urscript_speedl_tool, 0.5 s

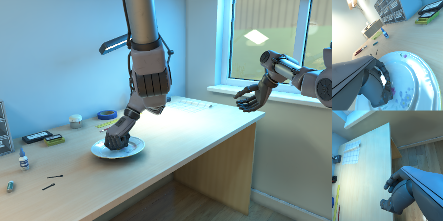R 298 252 977, -89 40 21, 45 75 49, 27, tips 15 26 124, 22 68 126, 5 68 125, -13 68 122, -33 69 110. L -194 411 846, 1 100 0, 81 -1 58, 0, tips 16 -37 108, 22 -56 109, 5 -45 63, -12 -43 56, -28 -40 51. Base. Camera 430, -1 29 96, 100 2 0

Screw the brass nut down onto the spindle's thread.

speedl(in_tool([0.000, 0.000, 0.000, 0.00, 0.00, 0.00]), a=5) # right
rq_move(183) # right
set_thumb([0.000, 0.000, 0.000]) # right
set_index([0.000, 0.000, 0.000]) # right
set_middle([0.000, 0.000, 0.000]) # right
set_ring([0.000, 0.000, 0.000]) # right
set_little([0.000, 0.000, 0.000]) # right
speedl(in_tool([0.000, -0.004, 0.000, -0.01, -0.01, 1.54]), a=5) # left
rq_move(255) # left
set_thumb([0.000, 0.000, 0.000]) # left
set_index([0.000, 0.000, 0.000]) # left
set_middle([0.000, 0.000, 0.000]) # left
set_ring([0.000, 0.000, 0.000]) # left
set_little([0.000, 0.000, 0.000]) # left
set_base([0.000, 0.000, 0.000])
